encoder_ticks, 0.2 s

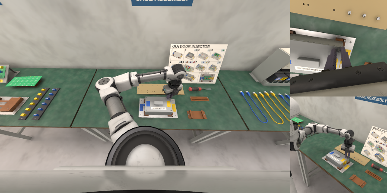R joints -37 80 89 119 -82 -95 -104, 628 -170 73, 0 -1 -100, 37 -93 1, 14. Torso joints 648. Base. Head 0 55. Camera 242 0 629, 57 0 -82, 0 -100 0
1632,2955,3062,3406,1121,963,866,14,648,0,0,2048,2048,2674

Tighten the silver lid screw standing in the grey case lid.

1632,2934,3050,3405,1133,943,544,14,649,0,0,2048,2048,2673
